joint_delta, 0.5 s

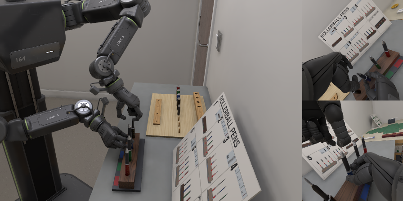R joints 21 10 -65 95 -36 -65 141, 506 69 72, 58 62 -53, 73 -69 0, 7, tips 13 28 105, 21 47 106, 4 48 105, -8 36 47, -18 35 43. L joints 107 17 -130 111 57 -70 128, 503 71 157, 0 -2 -100, -93 -37 0, 11, tips 14 -22 91, 14 -57 92, 5 -36 62, -9 -34 55, -18 -33 50. Torso joints 800. Base. Camera 977 -480 616, -51 73 -46, 81 58 2

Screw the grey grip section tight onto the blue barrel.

R499502500503500500500493t502519493i497490496m501490496r500500500l500500500 L487476498482509472515501t500501500i500500500m500500500r500500500l500500500 B500500500
